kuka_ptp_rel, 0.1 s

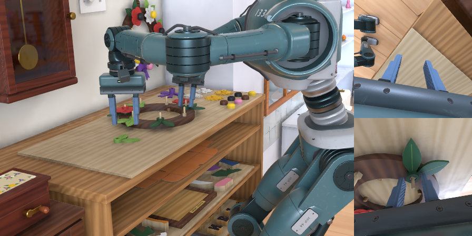R joints 56 89 -77 117 -85 57 -47, 356 -349 47, 12 32 -94, -94 34 0, 32. L joints 90 42 -90 98 -90 90 -32, 477 181 145, 0 0 -100, 100 2 0, 46. Torso joints 334. Base. Camera 235 1350 492, 9 -96 -28, -100 -8 -4

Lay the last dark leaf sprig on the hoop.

R: PTP_REL {A1 0.72, A2 0.60, A3 0.97, A4 0.56, A5 0.83, A6 1.42, A7 0.14}
R: GRIP(36.3)
